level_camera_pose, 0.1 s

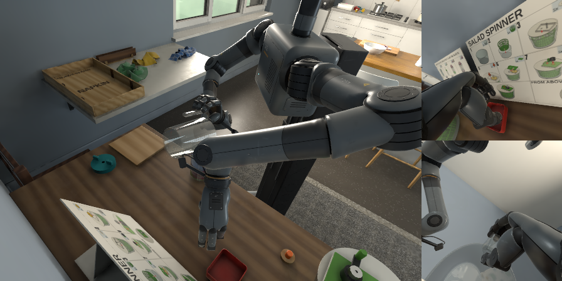R 14 443 635, -59 -12 -80, 8 -99 8, 39, tips 17 17 124, 26 71 124, 6 72 125, -14 64 121. L 44 577 302, 0 100 0, -2 0 100, 38, tips 16 -19 124, 26 -74 124, 6 -74 125, -13 -40 66. Base. Camera 747, 6 65 75, 100 -10 0
R503611409441488420508401508039t500500500i500500500m500500500r500500500 L511644326500600500498500600038t500500500i500500500m500500500r500500500 B500500500

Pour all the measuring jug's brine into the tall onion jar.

R503611409441488420509401508024t505541486i498477492m500485494 Li500501500m500499500
